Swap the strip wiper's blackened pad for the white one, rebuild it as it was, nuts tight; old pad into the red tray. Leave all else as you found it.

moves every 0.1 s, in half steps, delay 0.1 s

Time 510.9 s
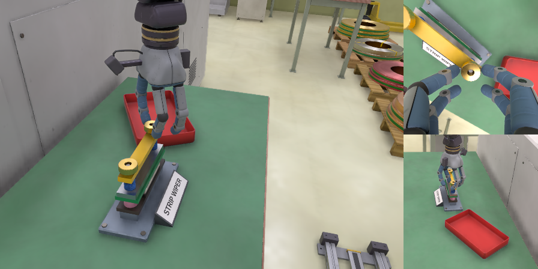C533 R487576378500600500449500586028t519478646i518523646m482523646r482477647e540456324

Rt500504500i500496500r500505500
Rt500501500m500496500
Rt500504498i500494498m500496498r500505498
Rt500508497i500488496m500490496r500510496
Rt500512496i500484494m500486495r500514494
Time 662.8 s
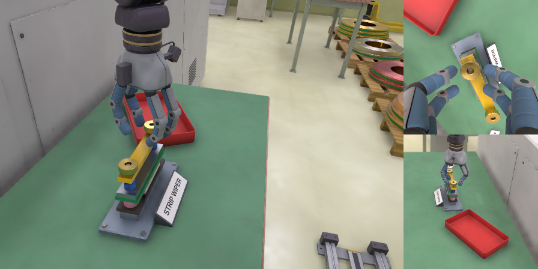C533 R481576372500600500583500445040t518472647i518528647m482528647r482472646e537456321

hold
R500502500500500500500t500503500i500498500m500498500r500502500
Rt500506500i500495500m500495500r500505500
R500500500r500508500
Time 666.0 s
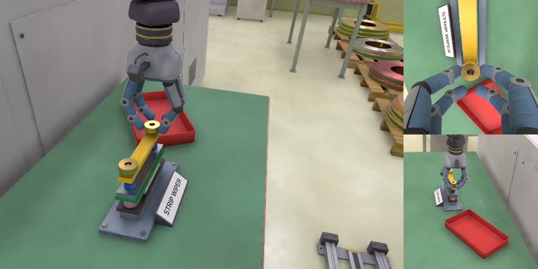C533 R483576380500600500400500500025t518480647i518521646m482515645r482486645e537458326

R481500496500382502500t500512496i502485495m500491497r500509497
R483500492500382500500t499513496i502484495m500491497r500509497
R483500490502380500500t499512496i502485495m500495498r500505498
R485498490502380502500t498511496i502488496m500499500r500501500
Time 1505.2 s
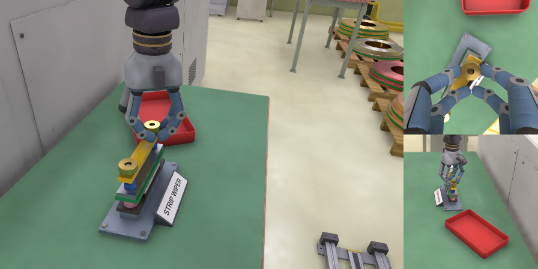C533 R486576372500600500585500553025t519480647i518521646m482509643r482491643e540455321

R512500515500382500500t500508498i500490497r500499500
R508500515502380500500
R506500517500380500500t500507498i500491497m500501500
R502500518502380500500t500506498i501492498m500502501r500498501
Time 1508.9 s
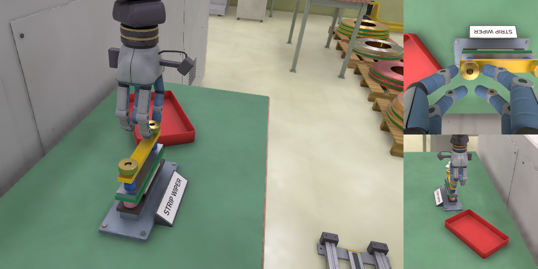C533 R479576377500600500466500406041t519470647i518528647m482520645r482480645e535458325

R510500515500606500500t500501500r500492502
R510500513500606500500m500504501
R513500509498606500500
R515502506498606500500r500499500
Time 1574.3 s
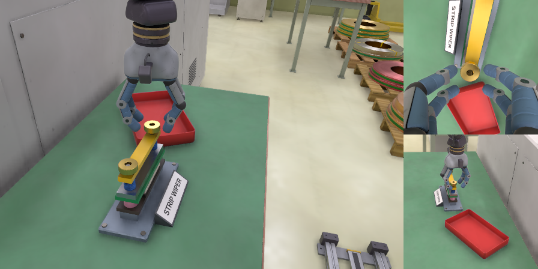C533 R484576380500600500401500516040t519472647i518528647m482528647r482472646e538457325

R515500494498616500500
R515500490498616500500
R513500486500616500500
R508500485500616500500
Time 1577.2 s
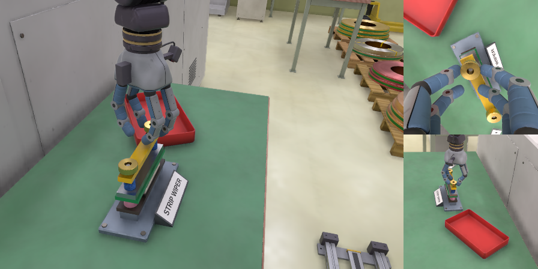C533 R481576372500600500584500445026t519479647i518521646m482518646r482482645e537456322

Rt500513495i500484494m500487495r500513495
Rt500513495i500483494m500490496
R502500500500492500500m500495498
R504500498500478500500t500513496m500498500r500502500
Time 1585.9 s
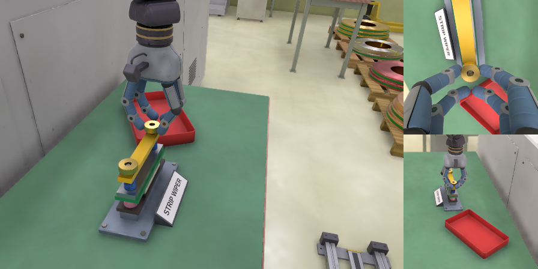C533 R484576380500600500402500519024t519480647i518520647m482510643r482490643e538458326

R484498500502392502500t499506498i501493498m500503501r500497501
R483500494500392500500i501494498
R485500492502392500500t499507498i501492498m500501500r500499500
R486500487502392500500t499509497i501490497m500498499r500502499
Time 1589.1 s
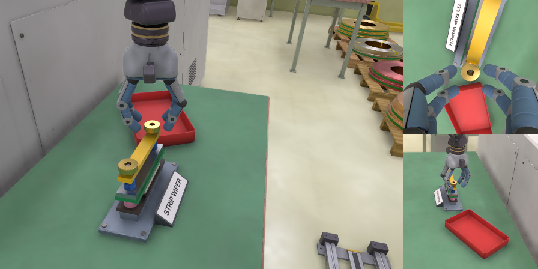C533 R484576380500600500400500506040t518471646i518528647m482527646r482473646e538457326

R515500494500616498500
R513500490498616500500
R511500487498616500500
R510500485500616500500
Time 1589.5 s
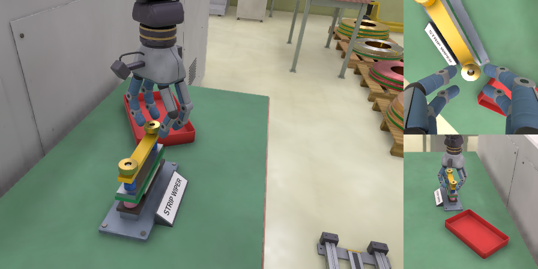C533 R487576379500600500436500577040t518471646i518528647m482527646r482473646e539456324

R506500483500616498500
R502500484498616500500
R498500482498616500500
R496500482500616500500
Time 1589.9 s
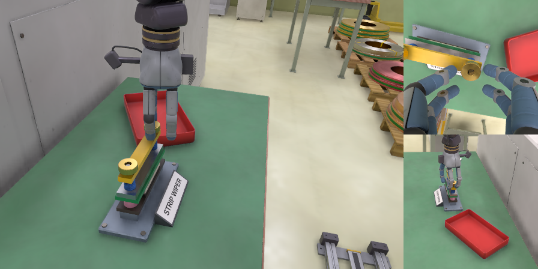C533 R488576376500600500501500600040t518471646i518528647m482527646r482473646e540455323

R492500485500616500500
R488500487498616500500
R485502490498616500500
R485500492498616500500
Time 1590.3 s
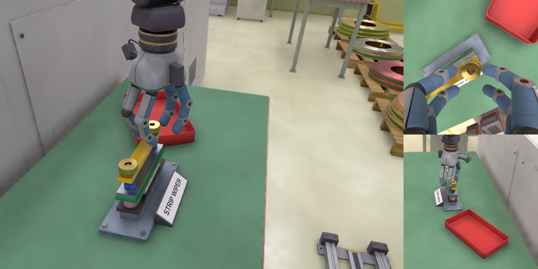C533 R486576372500600500580500560040t518471646i518528647m482527646r482473646e539455321

R483500494500616500500
R482500498500616498500
R482500502498616498500
R485500506498608500500
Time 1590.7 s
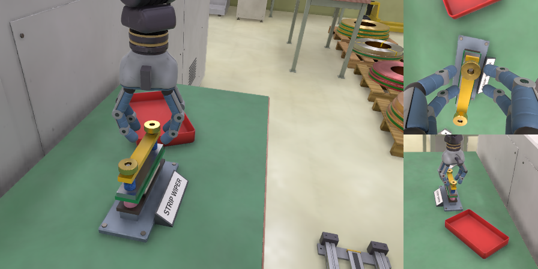C533 R482576371500600500599500483040t518471646i518528647m482527646r482473646e537456321

R490500503500570500500
R496502500500530500500
R500500500
hold
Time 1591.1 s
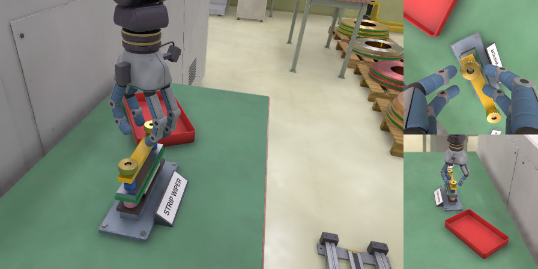C533 R481576372500600500583500444040t518471646i518528647m482527646r482473646e537456322

Rt500501501i500498500m500499501r500501501
Rt500504501i500495500m500496501r500504501
Rt500508500r500508500
Rt500506500i500495500m500494500r500505500
Rt500506500i500495500m500494500r500506500
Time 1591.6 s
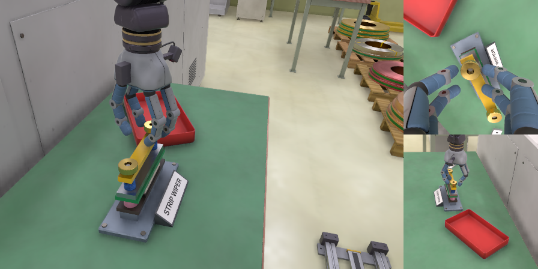C533 R481576372500600500583500444033t518475647i518525647m482525647r482476647e537456322

Rt500502500i500498500m500498500r500501500
Rt500504498i500494498m500494498r500506498
Rt500508497i500488496m500489496r500511496
R500500500500498500500t500512495i500483494m500484494r500515494
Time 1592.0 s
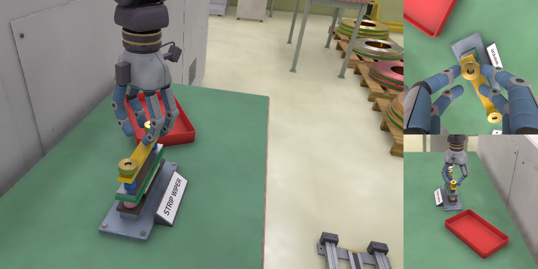C533 R481576372500600500583500444026t518479647i518521647m482519646r482482646e537456322

R502500500500490500500i500484494m500488495
R504500498500478500500t500513496i500483494m500492497r500508497
R506498497500458500500r500504499
R510498497502438500500
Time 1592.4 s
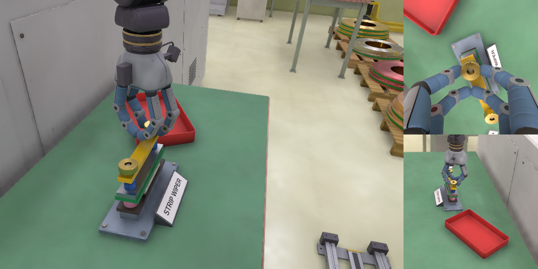C533 R481577372500600500589500454024t519480646i518520646m482507642r482493641e537456321

R514500496502414500500m500497499
R516500498500394500500t499510496i500486495m500499500r500501500
R516500502500384500500t499510497i500487496m500501501r500499501
R517498504500382500500t499508497i500489497m500502501r500498501
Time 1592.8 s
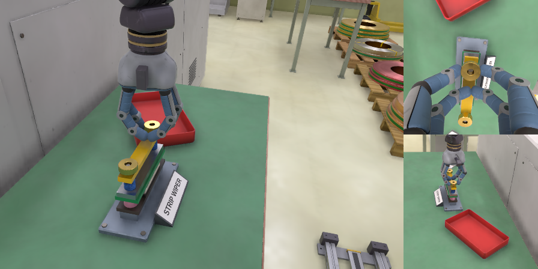C533 R484576371500600500599500515024t519480646i518520646m482507642r482493642e539455321

R515498508502382502500t499507498i500490497m500503501r500497501
R514500513502380502500t499506498i500490497m500503501r500497501
R510500515502380500500i500491497m500503501r500497501
R508500517500380500500
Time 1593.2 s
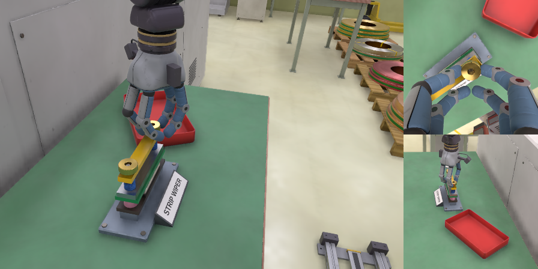C533 R487576373499600501556500583025t519480647i518521647m482510644r482491643e540455321

R504500518500382500500m500502501r500498501
R500500518500382500500i500490497m500501500r500499500
R498500516502382500500t500508497i500489496m500498499r500502499
R494500517502380500500t500507498i500489497m500498499r500502499
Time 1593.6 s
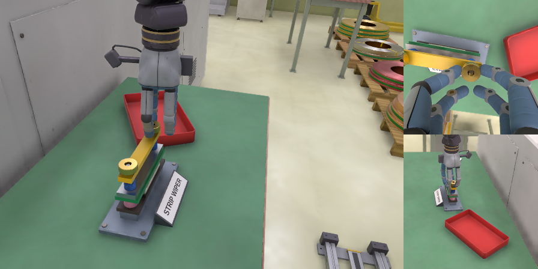C533 R487576376500600500488500599025t518480647i518521646m482512644r482489644e540455323

R490500515502380500500i500491497m500499500r500500501
R489500513500382500500t499508498i501489497m500499500r500501500
R485500510500382500500t499507498i501491498m500501501r500499501
R485500508502380500500t499506498i501493498m500503500r500498500
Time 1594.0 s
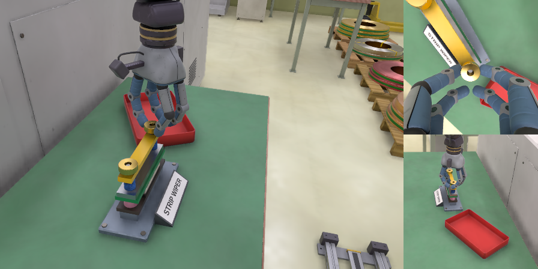C533 R485576379500600500413500550024t519480647i518520646m482510644r482490644e538457325

R482500504502380502500i501493498
R482500498500382502500t500504499i501495499m500504501r500496501
R481498496500382500500t500505498
R483500492502382500500i501494499m500501501r500499501
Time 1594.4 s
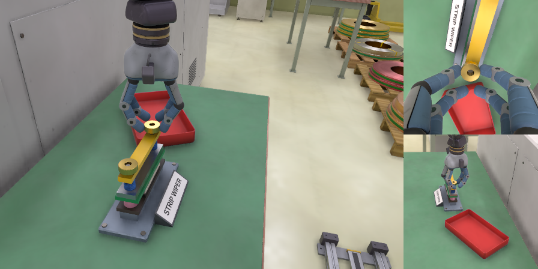C533 R482576380500600500405500470025t519480647i518521647m482513644r482487644e536458326

R485500490502382502500t499507498i501493498m500499500r500501500
R486500485502382502500t499508497i501491497m500496499r500504499
R490500483502380500500t499506498i501492497m500498499r500502499
R492500483502380500500t499508497i501492497m500498499r500502499
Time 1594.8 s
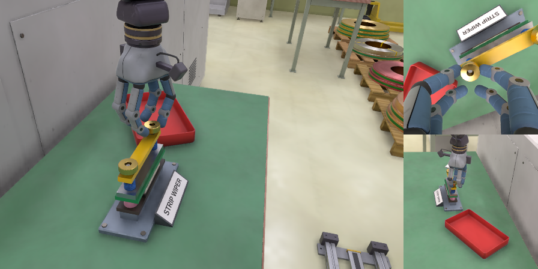C533 R479576378500600500458500409025t519479647i518520646m482512644r482488645e535458324

R498500482500382500500t499509497i501491497m500498499r500502499
R502498482500386500500t499508498i501492498m500499500r500501500
R504500483500404500500t500509497i501490497m500498499r500502499
R505500489500428500500i501489497
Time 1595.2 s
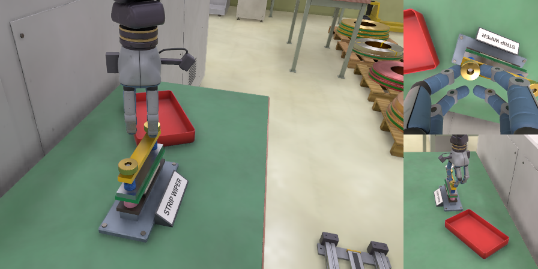C533 R479576374500600500536500407025t519479647i518520646m482511644r482490644e536457323

R501500494500460500500t500511496i501489496m500497499r500503499
Rt499510497i501489497m500498500r500502500
Rt499510497i501489497m500498500r500502500
Rt499511496i501487496m500498499r500502499
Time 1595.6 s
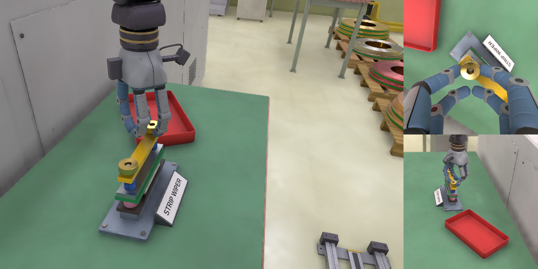C533 R480576373500600500558500418024t519480647i518520646m482508643r482492643e536457322

Rt500508497i501490497m500499499r500501499
R500500500500506500500t500503499i500497499
R500500500500514500500t500499500i500501500m500501501r500499501
R498500504500528500500m500502501r500498501
R497500506500544500500t500499500i500501500
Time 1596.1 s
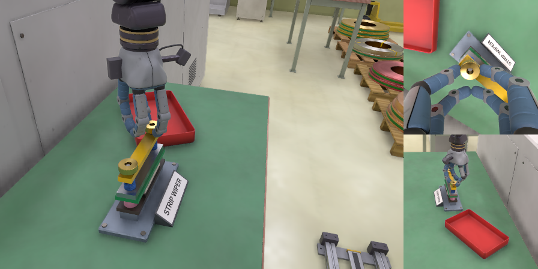C533 R479576373500600500552500415027t519478647i518521646m482508643r482492643e536457322

R497500510500570500500i500501500m500502500r500498500
R497500512500592500500t500497500i500503500m500504500r500496500
R500500516498604500500t500494500i500507500m500511502r500489502
R502500516498606500500t500493500i500507500m500515503r500485503
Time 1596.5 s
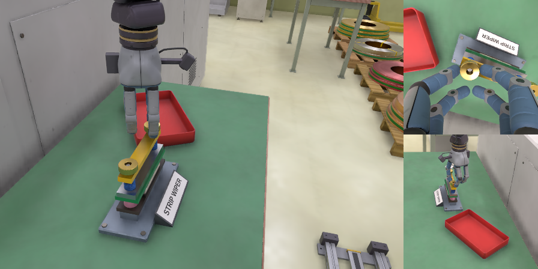C533 R479576375500600500512500401030t519477647i518522647m482510643r482490643e535457323

R504500516498606500500t500496500i500504500m500514503r500486503
R508502513500606500500t500500499r500490502
R512502513500606500500t500501500m500505501
R513500511500606500500m500503500r500497500
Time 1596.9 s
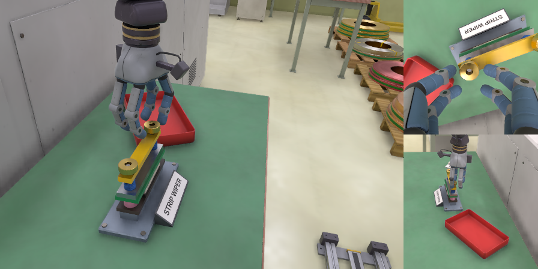C533 R480576379500600500434500425041t519471647i518528647m482526646r482474647e536458325

R513500509498606500500m500502500
R515500506498606500500
R516500502498608498500r500499500
R516500500498608498500
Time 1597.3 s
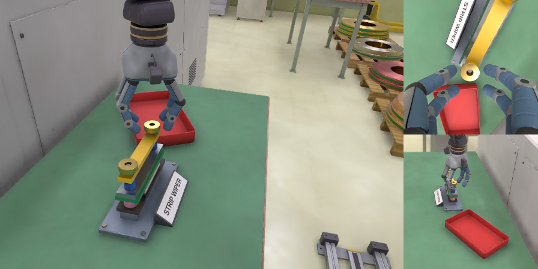C533 R483576380500600500401500489041t519472647i518528647m482528646r482473646e537458326

R516500496500606500500
R515500494500606500500
R513500490500606500500
R511500491498606500500
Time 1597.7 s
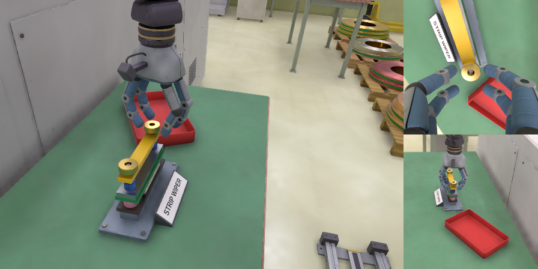C533 R486576379500600500420500560041t519472647i518528647m482528646r482472646e539457325

R509500487498606500500
R506500485498600500500
R503500490500566500500
hold
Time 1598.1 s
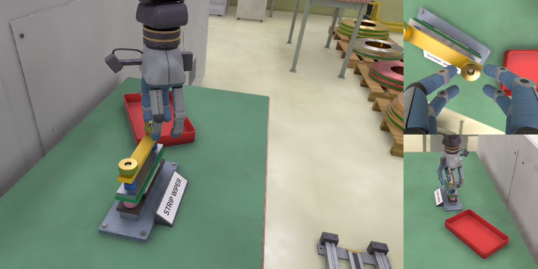C533 R488576377499600500478500598041t519472647i518528647m482528646r482472646e540455323

hold
hold
Rt500504500i500496500m500497500r500503500
Rt500506500i500493500m500493500r500507500
Rt500506500i500495500m500495500r500505500
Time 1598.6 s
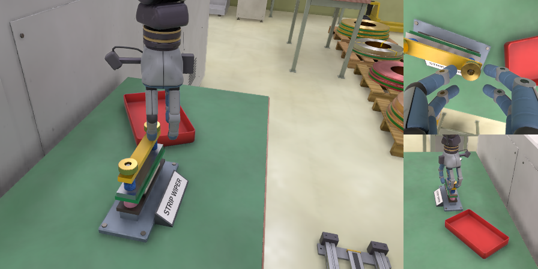C533 R488576377500600500483500599037t519473647i518527647m482527646r482473646e540455323

Rt500506500i500495500m500495500r500505500
Rt500505500i500495500m500495500r500505500
Rt500503499i500496499m500496499r500504499
Rt500506497i500490497m500491497r500509497
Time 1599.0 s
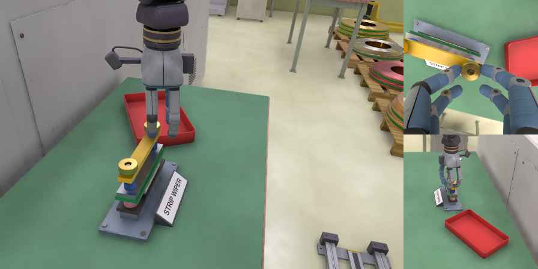C533 R488576377500600500483500599027t519479647i518522647m482521646r482479646e540455323

Rt500511496i500484494m500487495r500513495
R500500500500496500500t500511496i500483494m500487495r500513495
R500500502500486500500t500512496i500482494m500490497r500510497
R498500504500468500500t500512496
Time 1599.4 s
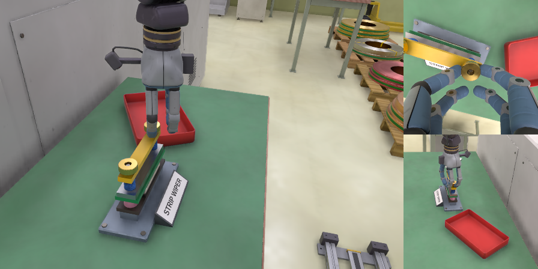C533 R488576377500600500481500598024t519481646i518521646m482508642r482492642e540455323

R497500506500450500500
R495500509500428500500i500483495m500499500r500501500
R493500513502408500500t499510497i500485495m500501500r500499500
R491500513502394500500t499508498i500487496m500502501r500498501
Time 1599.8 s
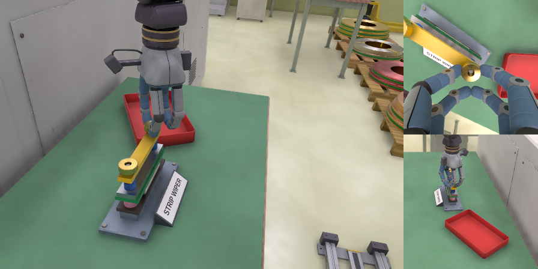C533 R487576378500600500445500583023t520481646i518521647m482507642r482493642e539456324

R487500512502390500500t498507498i500489497m500504502r500496502
R485500508500390500500t499506498i500491497m500505502r500495502
R485498508502390500500t499504499i501493498m500506502r500494502
R484500504502390500500i501495498m500505501r500495501
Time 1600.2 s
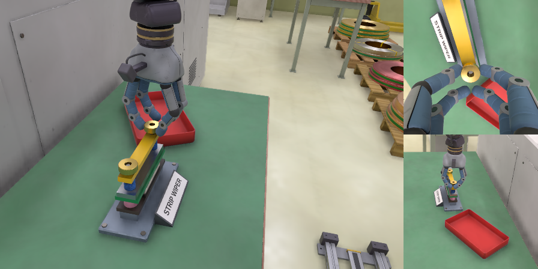C533 R484576380500600500403500522025t519480647i518521647m482511644r482489644e537458326

R484500498502390500500m500504501
R483500496500392500500t499506498i501494498m500501500r500499500
R485500492500392500500t499507497i501491497m500498499r500502499
R485500492500390502500t499510496i501488496m500494498r500506498
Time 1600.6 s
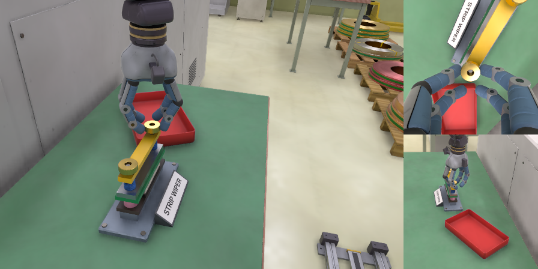C533 R481576379500600500414500449025t519479647i518521646m482515645r482485645e536458326

R486500487500390502500t499511496i501485495m500492497r500508497
R490498485502390500500t499513496i501483495m500491497r500509497
R492498485502392502500i501484495
R498498482500392500500t500512496i501485495m500498499r500502499
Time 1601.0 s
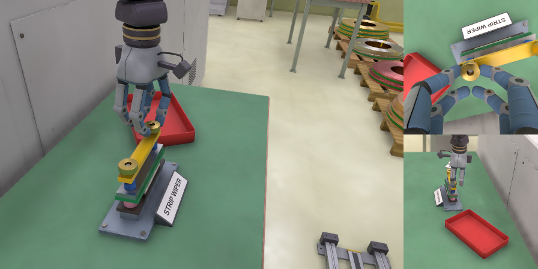C533 R479576377500600500473500404024t519480647i518520646m482507642r482493642e535458324

R500500482500390500500t499511497i501487496m500501501r500499501
R500500484502400500500t499508497i501491497m500504501r500496501
R505500487500418500500t499507498i501493498m500506502r500494502
R503500492500446500500t499506498i501494498m500506502r500494502
